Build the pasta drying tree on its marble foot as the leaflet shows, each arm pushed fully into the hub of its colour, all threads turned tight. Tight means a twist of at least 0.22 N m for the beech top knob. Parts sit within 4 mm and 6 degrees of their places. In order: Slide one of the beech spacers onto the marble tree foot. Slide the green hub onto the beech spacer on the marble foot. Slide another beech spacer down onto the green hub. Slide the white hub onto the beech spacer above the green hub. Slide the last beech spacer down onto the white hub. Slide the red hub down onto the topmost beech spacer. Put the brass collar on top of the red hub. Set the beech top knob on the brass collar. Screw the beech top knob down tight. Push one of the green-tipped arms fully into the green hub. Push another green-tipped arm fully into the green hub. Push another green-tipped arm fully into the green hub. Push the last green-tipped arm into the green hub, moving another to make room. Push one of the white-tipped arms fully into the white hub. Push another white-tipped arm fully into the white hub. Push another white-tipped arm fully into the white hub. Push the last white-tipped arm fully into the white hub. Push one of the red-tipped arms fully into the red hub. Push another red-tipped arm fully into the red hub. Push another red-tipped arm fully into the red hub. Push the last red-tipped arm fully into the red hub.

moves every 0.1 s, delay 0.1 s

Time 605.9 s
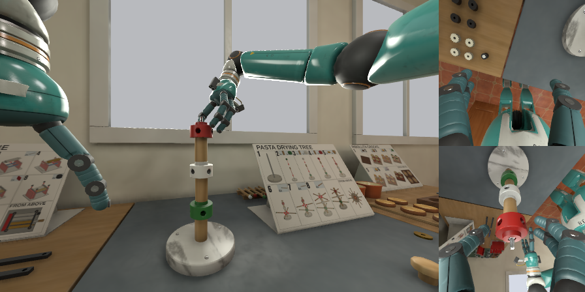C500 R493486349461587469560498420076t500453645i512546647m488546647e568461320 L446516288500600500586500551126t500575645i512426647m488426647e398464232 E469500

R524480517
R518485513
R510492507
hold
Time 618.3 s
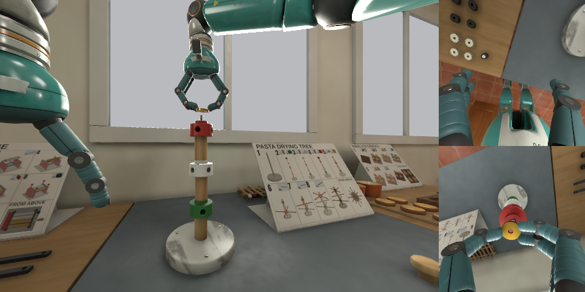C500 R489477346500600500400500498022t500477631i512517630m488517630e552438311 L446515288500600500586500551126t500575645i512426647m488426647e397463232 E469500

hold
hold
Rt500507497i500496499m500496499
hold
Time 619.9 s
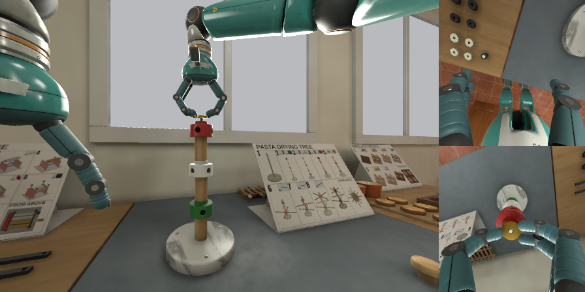C500 R488481345500600500400500498022t500477631i512517631m488517630e552440312 L446516288501600500586500551126t500575645i512426647m488426647e397463232 E469500

hold
hold
R499504500
R500507500
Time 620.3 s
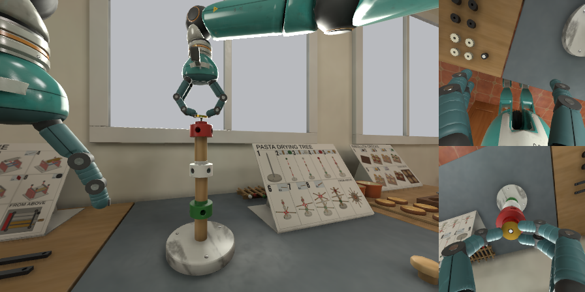C500 R488481345500600500400500498022t500477631i512517631m488517630e552440312 L446516288500600500586500551126t500575645i512426647m488426647e397463232 E469500

R500507500
R500505500
R500503500
hold
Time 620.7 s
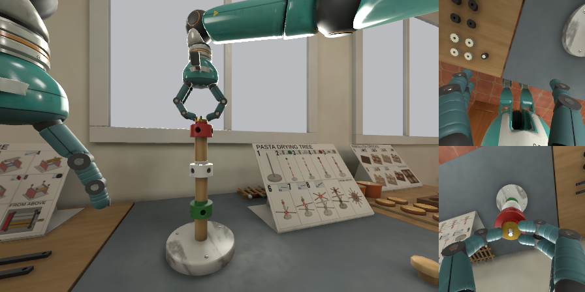C500 R488484345500600500400500498022t500477631i512517631m488517630e553441313 L446516288500600500586500551126t500575645i512426647m488426647e397463232 E469500

hold
Rt500503498i500498499m500498499
Rt500500501i500499500m500499500
Rt500498500i500501500m500502500
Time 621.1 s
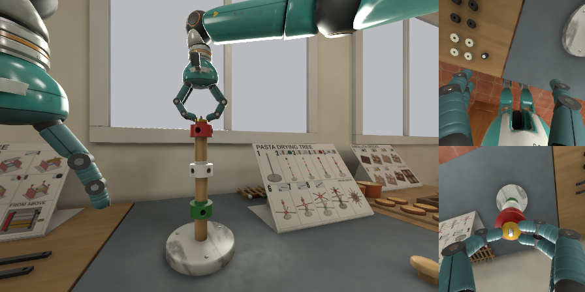C500 R488484346500600500400500498022t500478631i512517631m488517631e553441313 L446516288500600500586500551126t500575645i512426647m488426647e397464232 E469500

Rt500497500i500503500m500503500
Rt500495500i500505500m500505500
R500500500t500493500i500509500m500509500
Rt500492500i500512500m500511500
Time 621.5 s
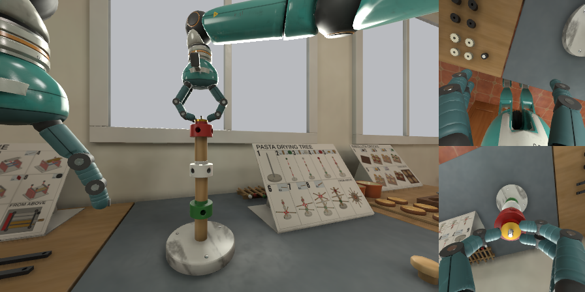C500 R488484345500600500400500498028t500475631i512520631m488520631e553441313 L446516288501600500586500551126t500575645i512426647m488426647e397463232 E469500

Ri500509500
Rt500497500
Rt500500499
hold
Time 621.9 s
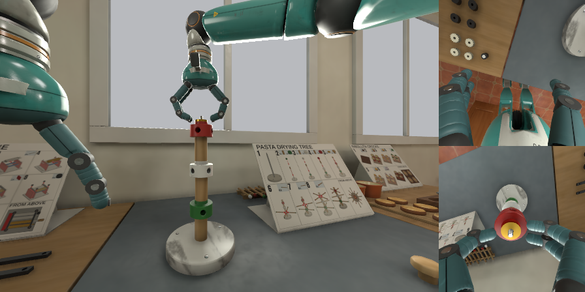C500 R488484345500600500400500498046t500467630i512531631m488530631e553441313 L446516288500600500586500551126t500575645i512426647m488426647e397463232 E469500

hold
R500496500
R500492500
R499488500
R499485500
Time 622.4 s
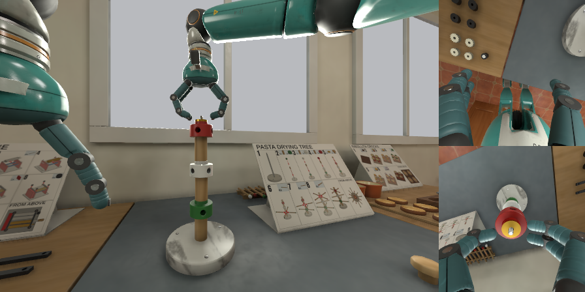C500 R488482345500600500400500498046t500468630i512531631m488531631e553440312 L446516288500600500586500551126t500575645i512426647m488426647e397463232 E469500

R500483500
R500483500
R500482500e493490494
R500483500e493487492
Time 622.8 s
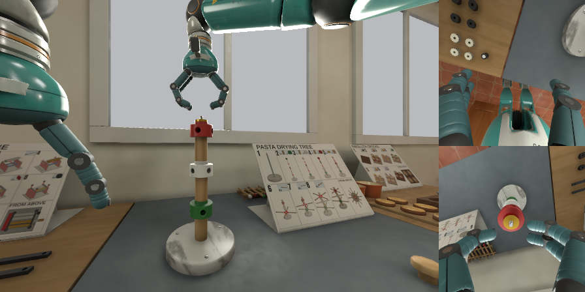C500 R488475346500600500400500498046t500468630i512531631m488531631e550438311 L446516288500600500586500551126t500575645i512426647m488426647e397463232 E469500

R500490500e496492494
hold
hold
hold
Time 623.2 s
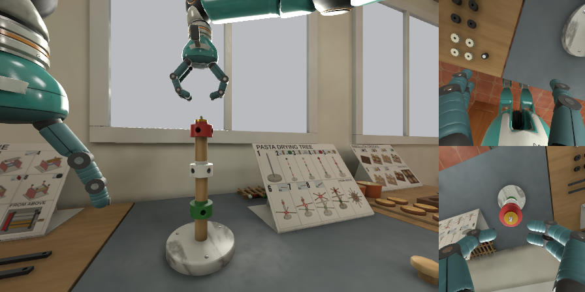C500 R488470345500600500400500498046t500468630i512531631m488531631e549434308 L446516288500600500586500551126t500575645i512426647m488426647e397463232 E469500

hold
hold
Rt500499502i500502502m500502502
Rt500490510i500511509m500511509
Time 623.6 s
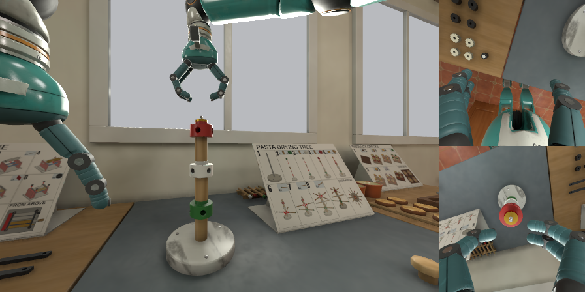C500 R488471345500600500400500498046t500468630i512531631m488531631e549434308 L446516288500600500586500551126t500575645i512426647m488426647e397464232 E469500

R500500500t500475516i500526515m500527515
Rt500467514i500532514m500532514
Rt500472507i500526507m500527507
Rt500481500
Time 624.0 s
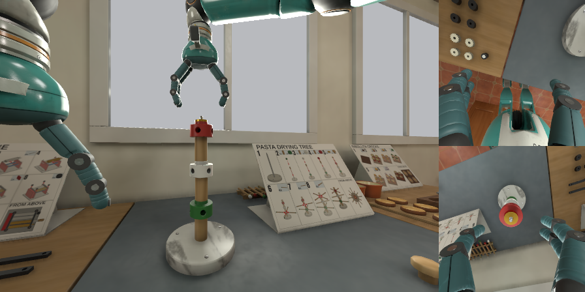C500 R488471345500600500400500498106t500439647i512561647m488561647e549434308 L446516288500600500586500551126t500575645i512426647m488426647e397463232 E469500

Ri500509499m500509499
hold
hold
R510496499498491503500t500508500i500491500m500491500
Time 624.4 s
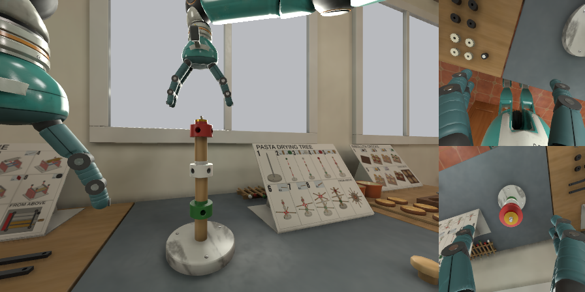C500 R488471345500600500400500498126t500426646i512574647m488574647e549434308 L446516288500600500586500551126t500575645i512426647m488426647e397463232 E469500

R522494498495483507500t500512500i500488500m500488500
R537505497493480511500t500511500i500489500m500489500
R547519494493479513500t500508499i500490499m500490499
R551526493494481513500t500506499i500489499m500489499
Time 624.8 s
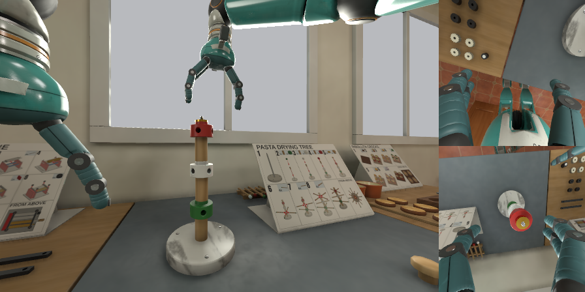C500 R500472344489599492404487474106t500438646i512561647m488561647e562436311 L446516288501600500586499551126t500575645i512426647m488426647e397463232 E469500

R549527492496484511500t500506500i500489500m500489500
R547529492497485509500t500506500i500488500m500488500
R547529492498486508500t500507500i500495500m500494500
R547529492499487507500t500508500i500495500m500495500
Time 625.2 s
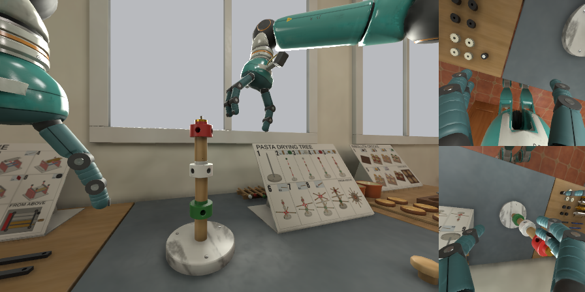C500 R521484340476596483417471452085t500445646i512547647m488547647e590446309 L446516288501600500586499551126t500575645i512426647m488426647e397464232 E469500

R547529491500488506500t500508500i500496500m500497500
R547529490501488505500t500498500i500498500m500498500
R547529490502488504500t500501500i500495500m500494500
R547529490503488502500t500503500i500499500m500499500
